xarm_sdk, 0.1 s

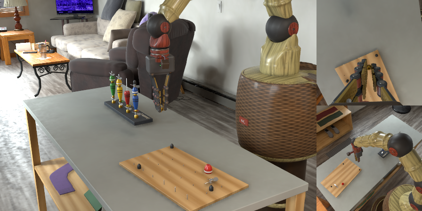R 608 76 177, 0 1 -100, -99 16 0, 9. Base. Camera 1149 1339 628, -37 -88 -31, -92 39 -3
arm.set_servo_cartesian([607.9, 76.4, 177.0, 179.9, 0.4, -98.9])
arm.set_gripper_position(61)
base.move(0.0, 0.0, 0.0)

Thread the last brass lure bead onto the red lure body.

arm.set_servo_cartesian([607.0, 22.3, 187.0, 180.1, -0.1, -96.0])
arm.set_gripper_position(3)
